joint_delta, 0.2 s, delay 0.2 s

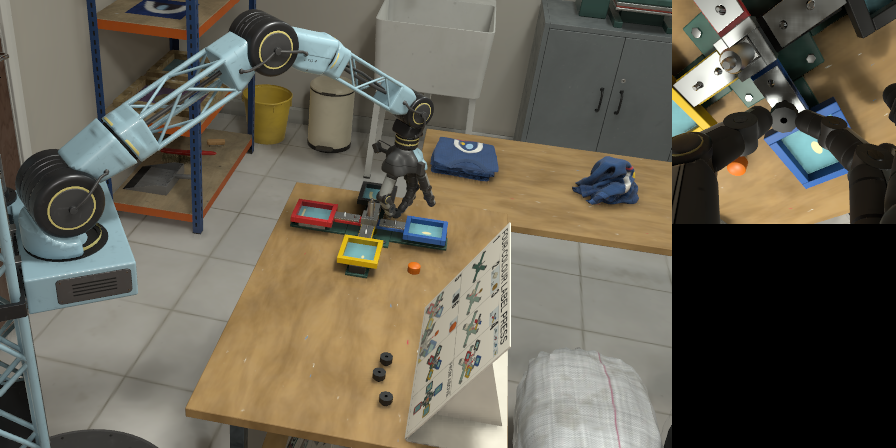R joints -11 57 -3 66 2 59 -11, 890 143 93, -3 -2 -100, 94 34 -4, 20, tips 0 -23 175, 30 94 176, 0 20 177, -30 105 172. Torso joints 544. Base. Camera -28 -1409 1117, 37 77 -52, 92 -39 7

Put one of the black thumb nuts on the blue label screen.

R503509503497498494490485t500513495i500501500m500480492r500503498 B500500500
